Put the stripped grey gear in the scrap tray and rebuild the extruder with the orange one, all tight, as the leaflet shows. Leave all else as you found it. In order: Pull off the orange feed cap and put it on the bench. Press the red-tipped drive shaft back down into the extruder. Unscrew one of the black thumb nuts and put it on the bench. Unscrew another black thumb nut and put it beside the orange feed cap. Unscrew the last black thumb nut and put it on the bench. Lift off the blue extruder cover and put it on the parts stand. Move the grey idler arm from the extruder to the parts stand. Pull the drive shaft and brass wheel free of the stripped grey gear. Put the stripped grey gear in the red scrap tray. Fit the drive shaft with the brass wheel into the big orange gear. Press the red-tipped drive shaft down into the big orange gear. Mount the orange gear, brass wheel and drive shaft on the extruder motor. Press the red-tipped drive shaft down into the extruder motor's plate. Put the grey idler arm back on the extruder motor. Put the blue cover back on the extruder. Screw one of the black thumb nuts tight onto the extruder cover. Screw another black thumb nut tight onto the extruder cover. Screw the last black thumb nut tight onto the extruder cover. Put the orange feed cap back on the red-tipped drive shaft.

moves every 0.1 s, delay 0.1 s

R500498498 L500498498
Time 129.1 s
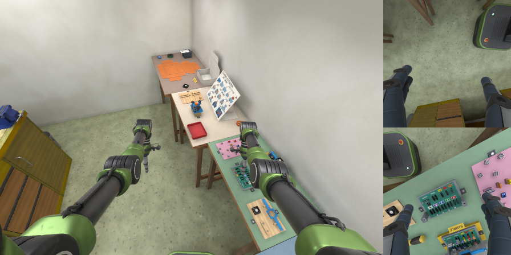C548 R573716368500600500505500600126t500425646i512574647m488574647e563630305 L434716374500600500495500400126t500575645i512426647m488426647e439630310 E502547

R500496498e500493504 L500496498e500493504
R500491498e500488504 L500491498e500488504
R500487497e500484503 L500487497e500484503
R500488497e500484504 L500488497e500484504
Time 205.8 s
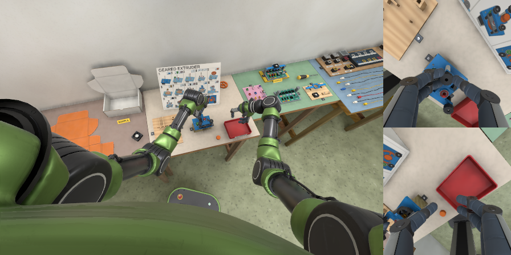C564 R567710363481598509588521457035t500473645i512525647m488526647e567646269 L511713373499600497561503579014t500517643i512487645m488485645e462650284 E513563

hold
hold
hold
L500498499
hold
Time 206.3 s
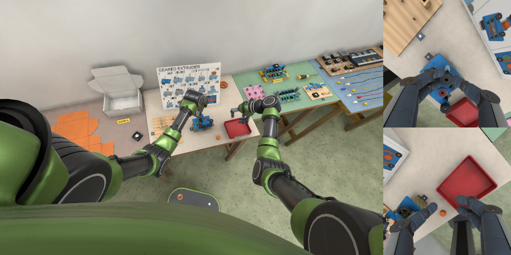C564 R567710363481598509588521457035t500473645i512525647m488526647e567646269 L511713374499600498557502582014t500517643i512487645m488485645e462651283 E513563

hold
hold
R488495498498505499500i500499500 L500495499t500483493i500515493m500516494
R475491497497510498500t500503499i500497499m500497499 L499490498t500486495i500512494m500513495
R457491495495515496500t500503500i500498500m500497500 L496484490500503500500t500489497i500510496m500511496
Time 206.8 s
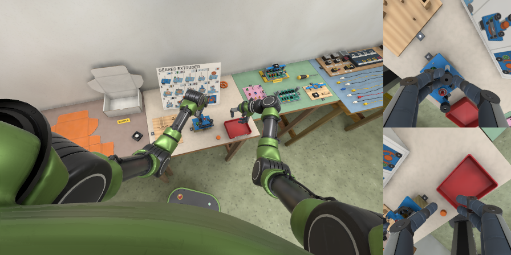C564 R564709363482598509586520452035t500473645i512525647m488525646e565647267 L511711374499600498557502582014t500517643i512487645m488485645e462651283 E513563

R445494493494518495500t500503499i500497499 L490483479500506500500t500490497i500509496m500510496
R437497492493521495500t500506499i500495499m500495499 L483487463500510500500t500491498i500508497m500509497
R434498493494522495500t500501500i500499500m500499500 L476493448500513500500t500492497i500507497m500508497
R433499493494522494500t500504499i500497499m500496499 L473497438500515500500t500492498i500506498
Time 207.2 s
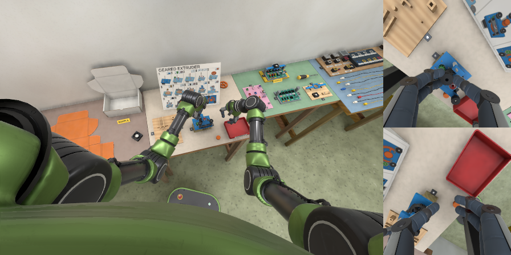C564 R548708362489599504576511436027t500478644i512521646m488522646e559650262 L508707366499600498563502578015t500519644i512487645m488485645e459653278 E513563

R433499493494522494500t500498501i500502501m500502501 L472499434500516500500m500507498
R433499493495522494500t500498501 L472502433500516500500t500493498i500505498
R435499493496522494500 L473508436499516500500m500506498
R442499494497520494500 L478524448499516500500
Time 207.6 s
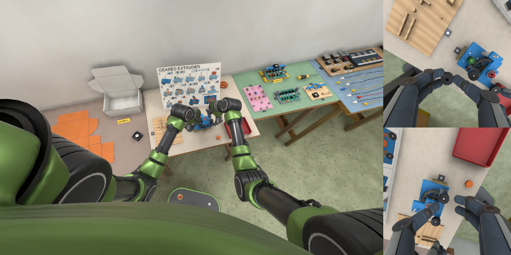C564 R527708360497600499558501419028t500477645i512522646m488522647e551651260 L499707346498600499576502565016t500519645i512487645m488485646e450657259 E513563

R452499495497517495500 L485542463500516500500
R469499497498511497500 L492556479500515500500
R484499498 L496561490500515500500
L499556496500513500500
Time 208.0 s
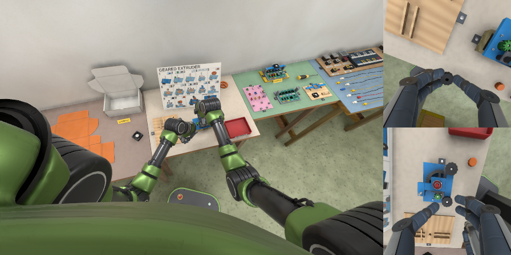C564 R513708359502600496543496410029t500476645i512523647m488523647e544650262 L494721334498600499586502550016t500519645i512487645m488485646e445657247 E513563

L500547498500511500500
L501535498
L500524498t500495499i500504499m500504499
L500513499t500498500i500501500m500502500
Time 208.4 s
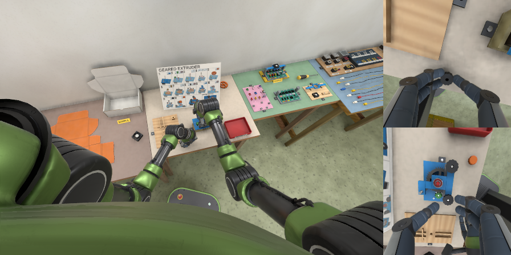C564 R511708359502600496542496409029t500476645i512523647m488523647e543650262 L493737333498600499592502540016t500519645i512487645m488485646e446657250 E513563

Lt500501500i500499500m500499500
Lt500502500i500498500m500498500
Lt500503500i500497500m500497500
Lt500504500i500496500m500496500
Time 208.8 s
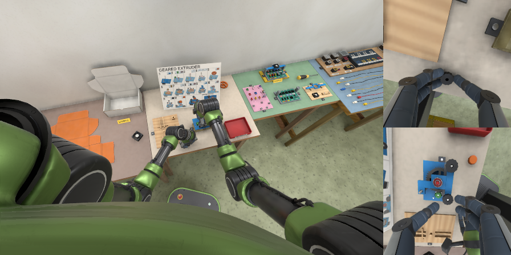C564 R512708359502600496542496409029t500476645i512523647m488523647e543650262 L493739333498600499592502540020t500521645i512485645m488483646e446657250 E513563

Lt500505500i500493500m500493500
Lt500503500i500493501
hold
hold
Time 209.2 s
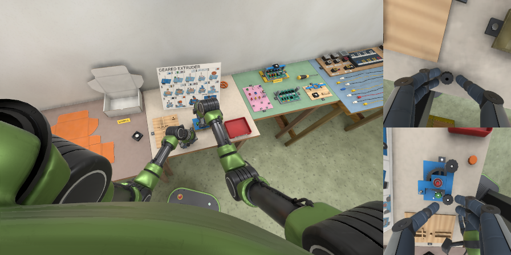C564 R512708359502600496542496409029t500476645i512523647m488523647e543650262 L493739333498600499592502540030t500525645i512478646m488477646e446657250 E513563

Li500498500
hold
Li500499500
L500501499m500499500
hold
L500501499
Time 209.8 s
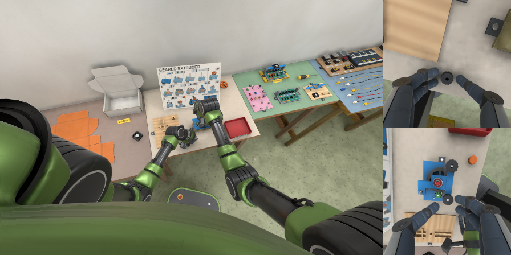C564 R512708359502600496542496409029t500476645i512523647m488523647e543650262 L493739333498600499592502540032t500525645i512476646m488476646e446657250 E513563

hold
hold
R501505499 L500487499500501499500
R501511499 L500473499501502498500t500501501
R501516498 L500457499501503496500
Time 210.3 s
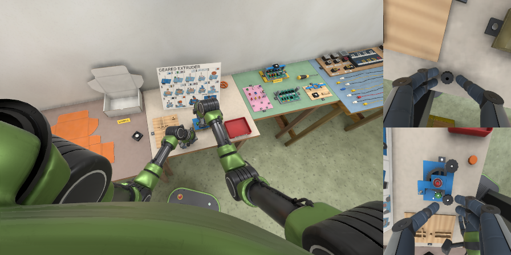C564 R512710359502600496542496409029t500476645i512523647m488523647e543650262 L493736333499600500592501539033t500525645i512476646m488475646e445657249 E513563

R501516498t500504500i500496500m500495500 L499448499502504494500
R501512498t500505500i500495500 L496443502502505492500
Ri500495500m500494500 L490443506502506492500
Rt500502500i500498500m500499500 L478451517502506492500
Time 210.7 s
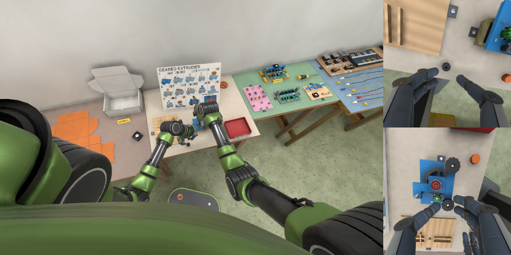C564 R512714359502600496542496409021t500480645i512519647m488518647e543650262 L492718334507600502594493534034t500526646i512476646m488475646e444657245 E513563

Rt500508497i500494498m500493498 L465463527503506492500
Rt500517493i500487495m500487495 L454478536503506491500
Rt500518493i500487495m500486495 L449489539504506491500
Rt500514494i500490496m500488495 L452496536503506492500
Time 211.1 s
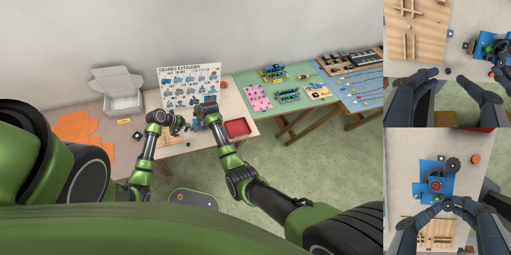C564 R512714359502600496542496409015t500484644i512515646m488516646e543650262 L479709345517598504595482527034t500526646i512476646m488475646e447657251 E513563

Ri500490496m500488495 L460499530503505494500
L474499519502503496500
Rm500488496
hold
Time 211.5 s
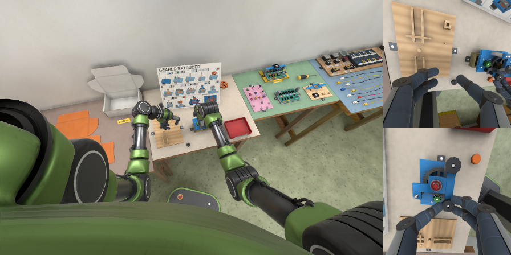C564 R512714358502600496542496409015t500484644i512515646m488516646e544650262 L469709353524597506594476523034t500526646i512476646m488475646e446657258 E513563

hold
Rt500514494i500489496m500487495
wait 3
R501498498t500515494i500488496m500486495 L502500499
Rt500516494
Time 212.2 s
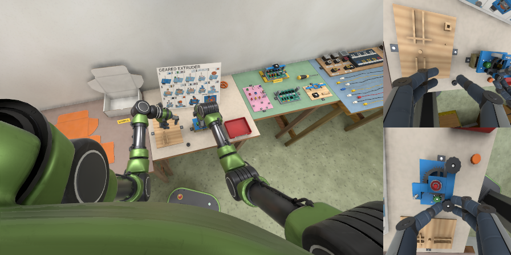C564 R512714358502600496542496409015t500484644i512515645m488516646e543650262 L469709353524597506594476523034t500526646i512476646m488475646e446657259 E513563

Rt500516493
hold
hold
R501498498500479500500
R501498498500458500500
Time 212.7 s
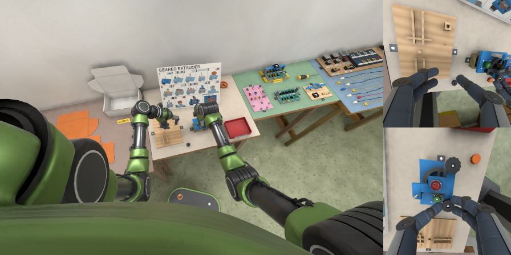C564 R512714358502600496543496410014t500484644i512515646m488516646e544650262 L469709353524597506594476523034t500526646i512476646m488475646e446657259 E513563

R500498498500440500500
R500499499500433500500t500515494i500489496m500487495
R500499498500429501500
R501499498500429501500
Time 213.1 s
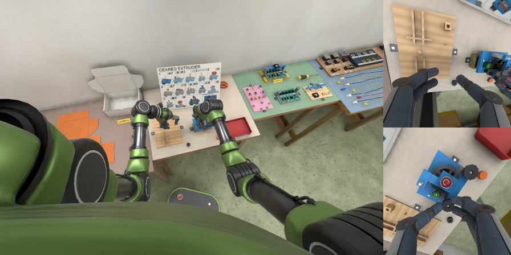C564 R512714358505600498588494453014t500484644i512515646m488516646e545647269 L469709353524597506594476523034t500526646i512476646m488475646e446657259 E513563

R501498498500428501500
R501498498500429501500
R502499497499429501500
R502499498499429501500
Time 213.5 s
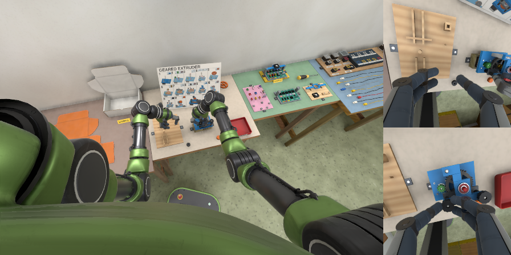C564 R512714358505600502595494531014t500484644i512515646m488515646e543640280 L469709353524597506594476523034t500526646i512476646m488475646e446657259 E513563

R502499498499429500500
R503498498499429500500 L501500499
R503498498499429499500
R503498498499429499500
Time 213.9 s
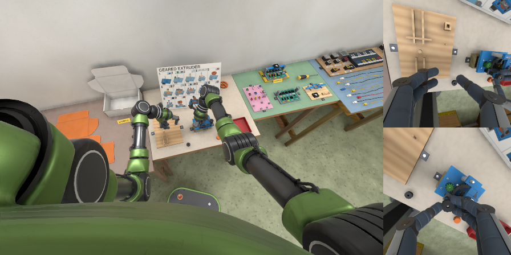C564 R512714358502600505553494585014t500483644i512515646m488515646e539632290 L469709353524597506594476523034t500526646i512476646m488475646e446657260 E513563

R503499498499429499500
R503499498499429499500
R503499498499429499500
R503499499500429499500
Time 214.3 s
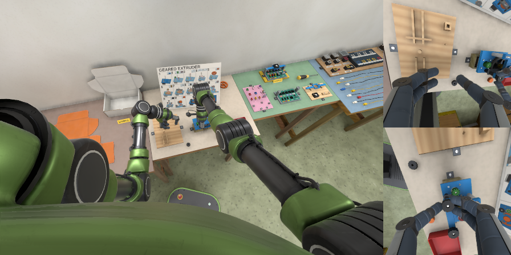C564 R512714358498600505476494597014t500483644i512515646m488515646e533623296 L469709353524597506594476523034t500526646i512476646m488475646e446657260 E513563

R503499499500429499500
R503499499501429499500
R502499499501429498500
R502499499501429498500t500514495i500490496m500488496
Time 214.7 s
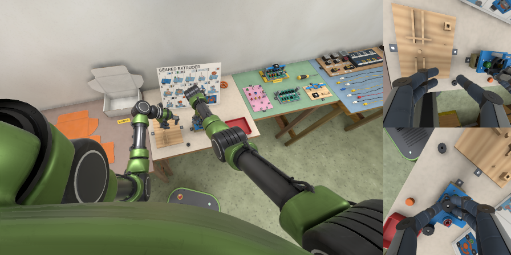C564 R513714358494600502409494541014t500484644i512515646m488515646e530632286 L469709353524597506594476523034t500526646i512476646m488475646e446657259 E513563

R501499499501429498500
R501499499501429499500
R501499499501429499500m500489495
R501499499501430499500
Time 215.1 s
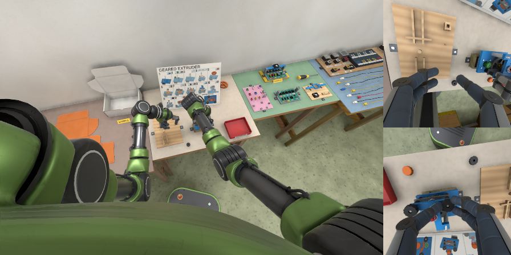C564 R513714358495600499404495471015t500483644i512515646m488515646e533640276 L469709353524597506594476523034t500526646i512476646m488475646e446657259 E513563

R501499500501430499500
R500499499501430500500
R500499499501430500500
R500499499501433500500t500512496i500491497m500490497
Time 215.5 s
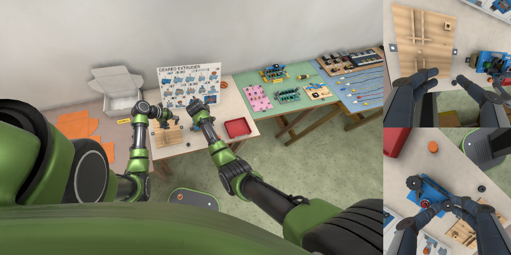C564 R512714358498600495454495411015t500483644i512515646m488515646e538647266 L469709353524597506594476523034t500526646i512476646m488475646e446657259 E513563

R501499500501449500500t500505499i500496499m500496499
R501499500501469501500t500499500i500501500m500501500
R501499499t500498500i500502500m500502500
Rt500497500i500503500m500503500
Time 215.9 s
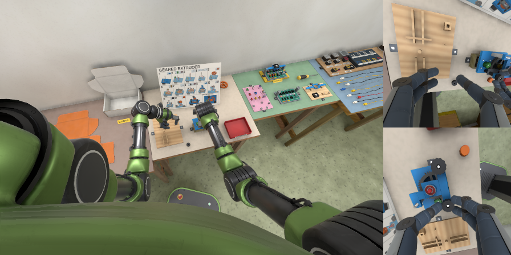C564 R512714359501600496517496401018t500482645i512516646m488517646e542650262 L469709353524597506594476523034t500526646i512476646m488475646e446657260 E513563

R500500499500499500500t500497500i500503500
hold
Ri500502500m500502500
Rt500499500i500502500m500502500
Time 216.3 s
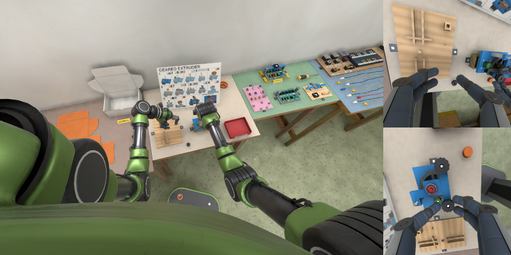C564 R512714359501600496519496402024t500479645i512519646m488520646e542650262 L469709353524597506594476523034t500526646i512476646m488475646e446657259 E513563

R501499498500508500500t500499500i500502500m500502500
R502498498500527500500t500499500
R502498498500547500500t500499500m500501500
R501498499500562500500i500501500
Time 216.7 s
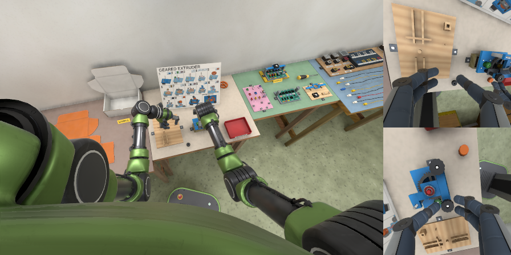C564 R512714358500600495503495400026t500478645i512521646m488521647e542650262 L469709353524597506594476523034t500526646i512476646m488475646e446657260 E513563

R501498499501568500500
R501498500501570500500
R501498500501571500500
R501498500501571500500
